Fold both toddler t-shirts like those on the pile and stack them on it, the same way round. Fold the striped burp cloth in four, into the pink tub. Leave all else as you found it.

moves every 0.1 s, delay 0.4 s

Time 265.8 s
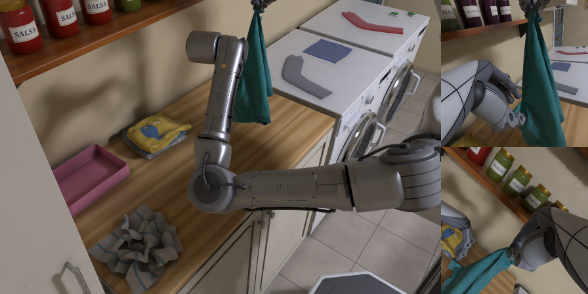C542 R527606515478596517416473546000t519550631i518562635m506558635r489555632e639563531 L510642497543585529516525404027t515471635i525428635m506428635r489427631e497656385

Rt503528484
Rt503528484
Rt503528484
Rt503528484 Lt500502500i500499500m500498500r500499500
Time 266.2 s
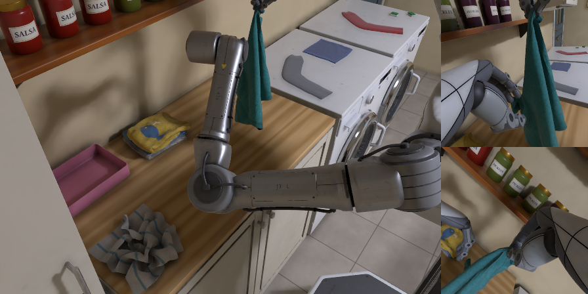C542 R527606515478596517416473546000t519550631i518562635m506558635r489555632e639563531 L510642497543585529516525404032t515473635i525425635m506425635r489424631e497656385

Rt503528484 Lt499505499i500495500m500495500r500495500
Rt503528484
Rt503528484
Rt503528484 Lt500501500
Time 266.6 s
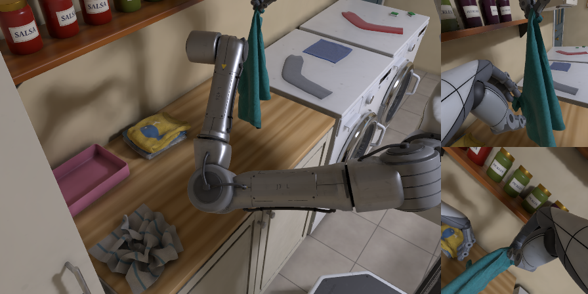C542 R527606515478596517416473546000t519550631i518562635m506558635r489555632e639563531 L510642497543585529516525404035t514475635i525424635m506423635r489423631e497656385

Rt503528484
Rt503528484 L501500498500499499500
Rt503528484 L499501497500497497500
Rt503528484 L497503494500496495500
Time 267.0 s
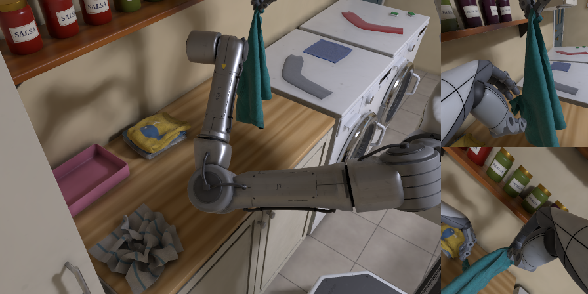C542 R527606515478596517416473546000t519550631i518562635m506558635r489555632e639563531 L510642497543585529516525404044t514479634i525419635m506419636r489418631e497656385

Rt503528484 L496504491500496494500
Rt503528484 L494507487500496494500t500501500i500499500m500499500r500499500
Rt503528484 L492509484501496495500
Rt503528484 L490511482501496495500
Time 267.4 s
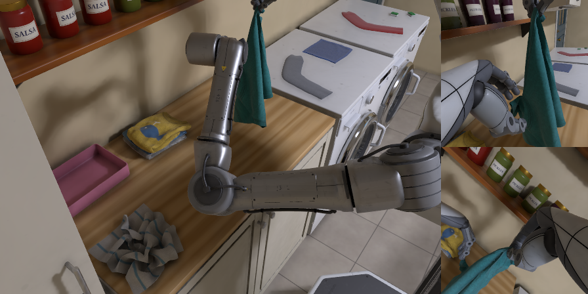C542 R527606515478596517416473546000t519550631i518562635m506558635r489555632e639563531 L509643496545584530519524405045t514480634i525419635m506419636r489418631e497657384

Rt503528484 L488512479500495494500t500501500
Rt503528484 L487514477500495494500t500501500i500499500m500499500r500499500
Rt503528484 L485516475500496494500
Rt503528484 L484516474500496495500
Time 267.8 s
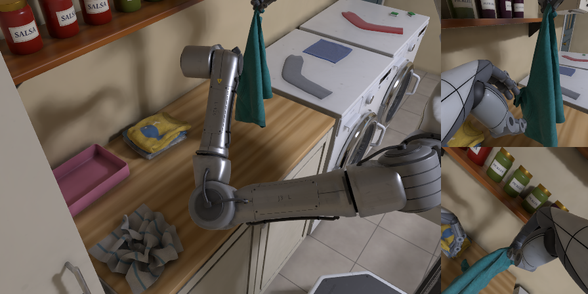C542 R527606515478596517416473546000t519550631i518562635m506558635r489555632e639563531 L506646491550580534527523407046t514480634i525418635m506418636r489417631e498661378

Rt503528484 L484517472500496495500
Rt503528484 L483519471500496494500t500501500
Rt503528484 L482519470500496494500
Rt503528484 L486516475500497496500
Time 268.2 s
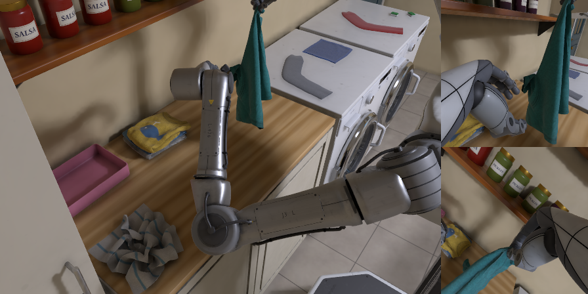C542 R527606514478596517416473546000t519550631i518562635m506558635r489555632e639563531 L500653481554575538536521409048t513481634i525417635m506417636r489416631e500667367

Rt503528484 L493508487500498498500
Rt503528484 L499501497
Rt503528484
Rt503528484
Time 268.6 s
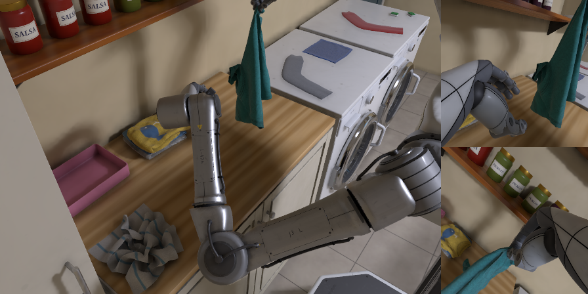C542 R527606514478596517416473546000t519550631i518562635m506558635r489555632e639563531 L492661468558570542543518411048t513482634i525417635m506417636r489416631e503672354

Rt503528484
Rt503528484
Rt503528484 L502498500
Rt503528484 L503498501
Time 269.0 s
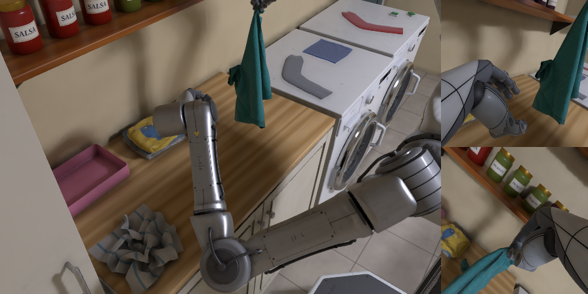C542 R526606514478596518416473546000t519550631i518562635m506558635r489555632e639563531 L491662467558569543544517412049t513482634i525417635m507417636r489416631e504673351

Rt503528484
Rt503528484
Rt503528484 L501499500
Rt503528484
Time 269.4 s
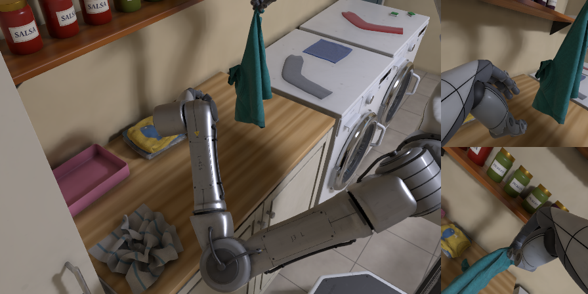C542 R526606514478596518416473546000t519550631i518562635m506558635r489555632e639563531 L491662467558570543544517412049t513482634i525417635m507417636r489416631e504673351

Rt503528484
R502499499t503528484 L502499500
R504499497500497500500t503528484 L503501504500503499500
R506498495500494501500t503528484 L504502509499506498500
R507498495500493501500t503528484 L505502512498507498500
R507499494500493500500t503528484 L505502512498507498500
